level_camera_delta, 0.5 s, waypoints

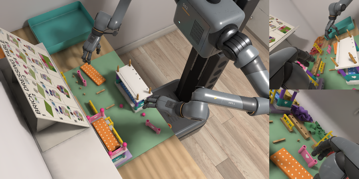R -154 1285 948, -4 100 -6, -59 -7 -80, 72, tips 17 3 124, 28 90 125, 6 91 124, -13 40 67. L 179 1150 573, -24 96 15, 86 28 -42, 96, tips 17 13 122, 29 -107 123, 6 -107 125, -18 -106 121. Base. Camera 1415, 5 86 50, 100 -6 0

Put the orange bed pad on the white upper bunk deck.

R490534483505520496499t500500500i500500500m500500500r500500499 L561516449501524508500t500500500i500500500m500500500r500500500 B500500500
